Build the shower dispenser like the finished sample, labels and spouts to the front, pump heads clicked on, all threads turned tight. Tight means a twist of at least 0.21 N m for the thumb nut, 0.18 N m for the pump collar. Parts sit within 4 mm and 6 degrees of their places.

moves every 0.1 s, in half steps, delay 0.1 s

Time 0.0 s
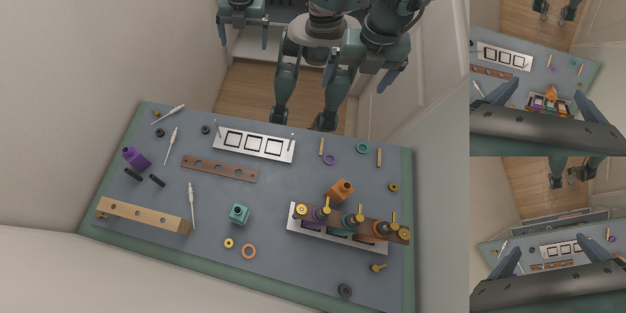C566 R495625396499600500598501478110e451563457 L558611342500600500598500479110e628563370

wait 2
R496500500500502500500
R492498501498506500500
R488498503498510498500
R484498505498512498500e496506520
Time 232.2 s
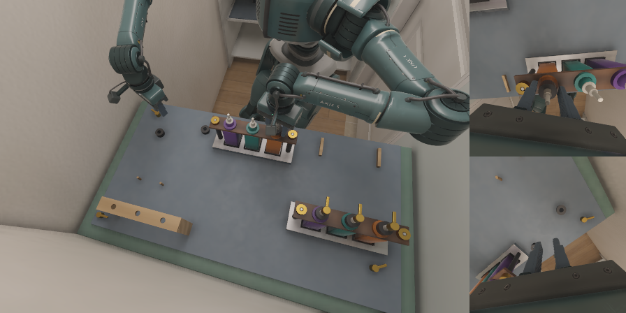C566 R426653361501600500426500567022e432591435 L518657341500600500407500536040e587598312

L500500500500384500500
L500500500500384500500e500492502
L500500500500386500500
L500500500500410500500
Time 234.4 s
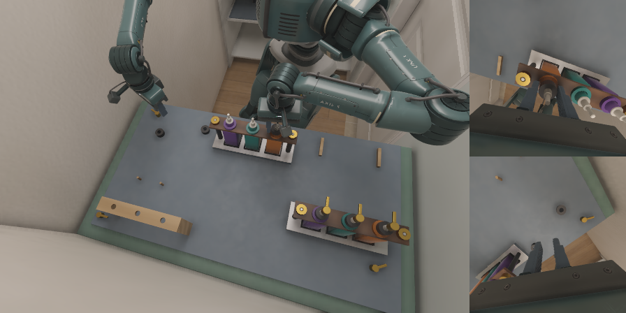C566 R426653361501600500426500567022e432591435 L518657341500600499401500514041e587599312

hold
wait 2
R490512501500488500525 L500478500e502486502
R480526502498476500500 L500454500e502478504
R467540506498462500500 L498438500e500478504
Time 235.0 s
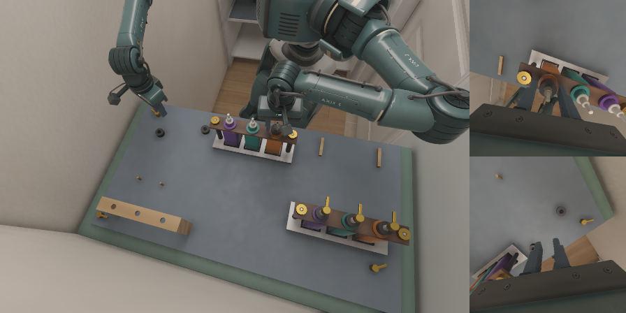C566 R424656361501600500420501560022e431592435 L518652341500600499401500514041e587596313

R457550507500448500500 L499434492e504480504
R451558506500442500500 L497444456e514488505
R451562506500442500500 L496458417
R460566505500444502500 L496474395
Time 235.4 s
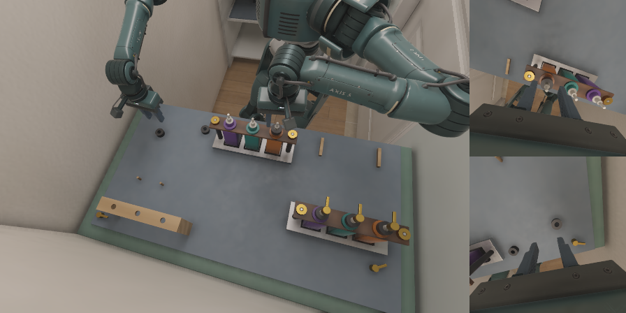C566 R413668363501600500403501523047e430601435 L518639331500600500401500514041e590594314

R470566504500448502500 L495486385
R482556501500466500500 L495492385
R494542500500486500500 L494492391
R500522500 L496494415
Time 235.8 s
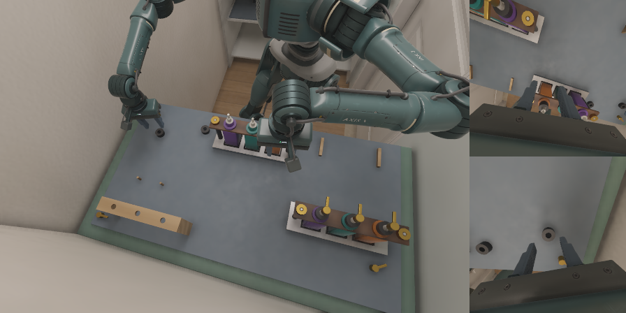C566 R409681363501600500400501497047e431609433 L517636307500600501401500514041e590595313

L498496444
L498500472e494494500
Le500490502
hold
